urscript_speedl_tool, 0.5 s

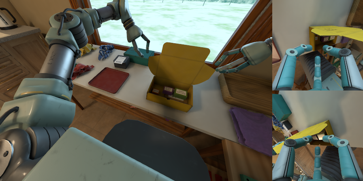R 431 275 394, -48 83 29, 9 37 -92, 33, tips 0 -25 147, 21 12 147, -21 12 147. L 43 268 537, 49 83 -26, 87 -44 23, 34, tips 0 25 147, 22 -13 147, -22 -12 147. Base. Head 23 49. Camera 520, 0 75 66, 100 0 0

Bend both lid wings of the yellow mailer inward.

speedl(in_tool([0.004, -0.050, -0.008, 0.01, -0.14, -0.18]), a=5) # right
rq_move(195) # right
set_thumb([0.000, 0.000, 0.000]) # right
set_index([0.000, 0.000, 0.000]) # right
set_middle([0.000, 0.000, 0.000]) # right
speedl(in_tool([0.022, 0.083, 0.019, -0.18, 0.03, -0.43]), a=5) # left
rq_move(194) # left
set_thumb([0.000, 0.000, 0.000]) # left
set_index([0.000, 0.000, 0.000]) # left
set_middle([0.000, 0.000, 0.000]) # left
set_base([0.000, 0.000, 0.000])
set_head([0.00, 0.00])
